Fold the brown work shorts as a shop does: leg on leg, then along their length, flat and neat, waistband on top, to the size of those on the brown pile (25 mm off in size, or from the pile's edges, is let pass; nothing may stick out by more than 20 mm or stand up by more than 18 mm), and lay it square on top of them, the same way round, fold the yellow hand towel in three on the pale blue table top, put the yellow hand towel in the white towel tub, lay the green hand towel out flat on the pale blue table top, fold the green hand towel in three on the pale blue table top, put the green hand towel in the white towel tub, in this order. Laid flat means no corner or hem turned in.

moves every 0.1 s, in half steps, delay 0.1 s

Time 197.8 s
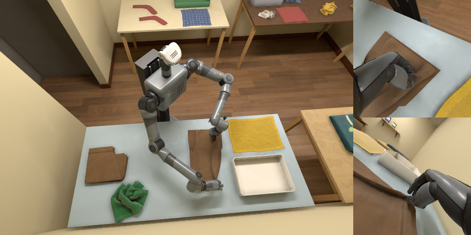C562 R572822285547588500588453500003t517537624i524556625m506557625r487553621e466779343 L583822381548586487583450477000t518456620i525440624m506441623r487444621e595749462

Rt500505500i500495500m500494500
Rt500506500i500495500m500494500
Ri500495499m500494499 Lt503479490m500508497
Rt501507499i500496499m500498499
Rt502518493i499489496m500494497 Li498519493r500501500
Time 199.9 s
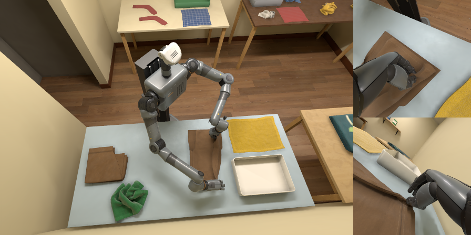C562 R575822285542591500591458499016t516531624i525563625m506563624r486563621e469777342 L583822381548587487583450477000t518456621i525441625m506443624r487448621e595749462

R508512500498498516500t500498500i500501500m500502500r500502500
R508510500499498514500t500493500i501506500m500506500r499506500
R508506502499500512500m500505500
R508502502m500504500
R508500500500500502500i500502500
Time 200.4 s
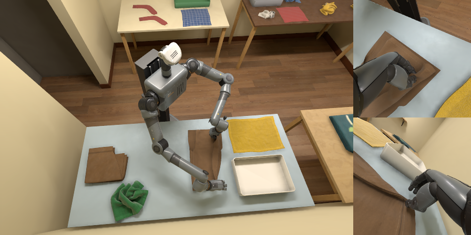C562 R576825285531595499595469500030t516524624i526570625m506570624r485570621e473774341 L583822381548587487583450477000t518456621i525441625m506443624r487448621e595749462

R508500500t501498500
R506500501
hold
hold
hold
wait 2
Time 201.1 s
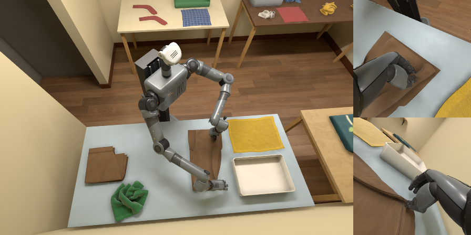C562 R578825285531595499595469501032t517522624i526571625m506570624r485570621e475773341 L583822381548587487583450477000t518456621i525441625m506443624r487448621e595749462

R501500502
Rt500501500
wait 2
R502502500501500506500
R504506499501498513500
R506506499500498516500
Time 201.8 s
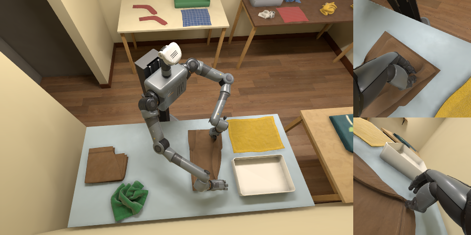C562 R578825286528596500596472501031t517523624i526571625m506571624r485570621e477772341 L583822381548586487583450477000t518456621i525441625m506443624r487448621e595749462

R506506499500498518500
R504506499499498520500
R502506499499498520500
R502506500500500518500
R504504501500500518500t500501500i500498500m500498500r500499500
